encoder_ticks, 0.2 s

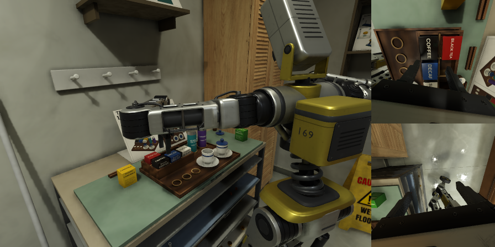R joints 128 95 -115 130 -84 102 -89, 289 -369 197, 0 0 -100, -81 -58 0, 110. L joints 79 86 -81 115 88 -88 131, 351 399 134, 0 0 -100, 98 21 0, 64. Torso joints 453. Base. Camera -416 545 501, 90 -30 -31, -32 -95 -4
3500,3125,741,3527,1089,3203,1034,110,2945,3032,1125,3357,3052,1044,3533,64,453,0,0,2048

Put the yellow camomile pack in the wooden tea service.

3500,3125,741,3527,1089,3204,1035,110,2935,3087,1136,3302,3063,1051,3188,68,453,0,0,2048
